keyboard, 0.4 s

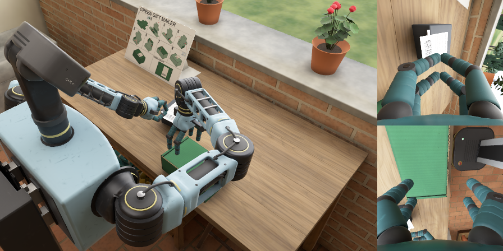R -19 847 808, -7 99 -7, -70 -10 -71, 85, tips 19 -51 131, 19 51 131, -19 51 131, -19 -51 131. L -113 895 1037, 48 61 64, 36 -79 49, 0, tips 19 7 130, 19 -6 130, -19 -7 130, -19 7 130. Base. Camera 1045, 0 69 72, 100 0 0

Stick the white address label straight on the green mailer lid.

L> a1 f29 i4 l3 z18 thumb 0 11 1 index 0 -12 2 middle 0 -12 1 ring 0 11 2
